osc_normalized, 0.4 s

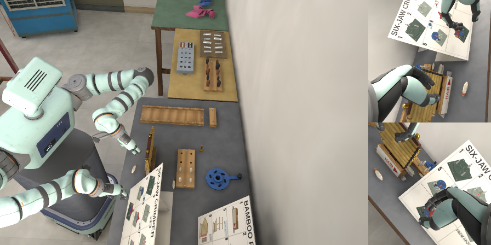R 491 -110 110, -1 0 -100, 90 43 0, 24, tips 13 21 104, 18 58 106, 3 58 105. L 458 82 149, -2 23 -97, -98 19 6, 21, tips 13 -23 105, 18 -56 105, 3 -56 105. Base. Camera 837 -374 1063, -20 59 -78, 93 37 5

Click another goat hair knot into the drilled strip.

[-0.105, 0.518, -0.132, 0.022, 0.012, -0.272, 0.42, 0.000, 0.000, 0.000, 0.000, 0.000, 0.000, 0.000, 0.000, 0.000, 0.076, 0.118, 0.280, -0.126, 0.077, -0.418, 0.48, 0.000, 0.000, 0.000, 0.000, 0.000, 0.000, 0.000, 0.000, 0.000, 0.000, 0.000, 0.000]
